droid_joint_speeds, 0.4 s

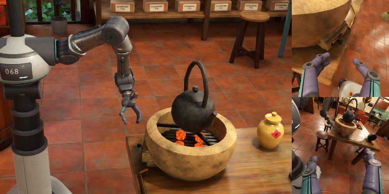R joints 140 64 42 130 -7 -32 -11, 265 -71 284, 4 92 -39, 93 10 35, 83, tips 0 -50 96, 8 49 97, -8 49 97. L joints 141 41 -57 130 -60 60 109, 213 416 102, 71 12 -70, 30 -94 15, 42, tips 0 29 96, 8 -24 97, -8 -24 97. Torso joints 254. Camera 1509 214 928, -86 17 -48, 17 99 4

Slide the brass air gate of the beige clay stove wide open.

[0.00, 0.00, 0.00, 0.00, 0.00, 0.00, 0.00, 0.00, 0.000, 0.000, 0.000, 0.000, 0.000, 0.000, 0.000, 0.000, 0.000, -0.46, -0.64, 1.11, 0.04, 2.16, -0.51, 0.03, 0.73, 0.000, -0.006, 0.000, 0.000, 0.003, 0.000, 0.000, 0.003, 0.000, 0.000]
